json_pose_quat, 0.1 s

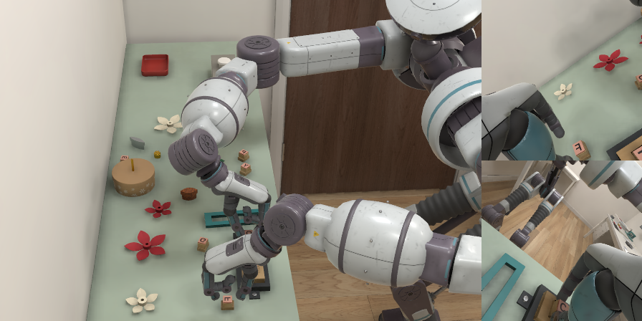R 629 284 854, -3 18 -98, -100 2 4, 6, tips 21 38 153, 24 75 155, 9 55 82. L 689 480 863, 1 0 -100, -100 2 -1, 18, tips 21 -32 153, 23 -85 155, 9 -55 92. Base. Camera 732 1426 1920, -6 -80 -60, -100 7 1
{"right": {"position": [0.629, 0.284, 0.854], "rotation": [0.050, -0.695, 0.714, 0.074], "gripper": 0.006, "thumb": [0.021, 0.038, 0.153], "index": [0.024, 0.075, 0.155], "middle": [0.009, 0.055, 0.082]}, "left": {"position": [0.689, 0.480, 0.863], "rotation": [0.002, -0.699, 0.716, -0.003], "gripper": 0.018, "thumb": [0.021, -0.032, 0.153], "index": [0.023, -0.085, 0.155], "middle": [0.009, -0.055, 0.092]}, "base": [0.000, 0.000, 0.000]}

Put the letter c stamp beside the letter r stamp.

{"right": {"position": [0.629, 0.284, 0.851], "gripper": 0.000, "thumb": [0.022, 0.044, 0.151], "index": [0.025, 0.068, 0.153], "middle": [0.009, 0.055, 0.081]}, "left": {"gripper": 0.017, "index": [0.022, -0.085, 0.155]}}
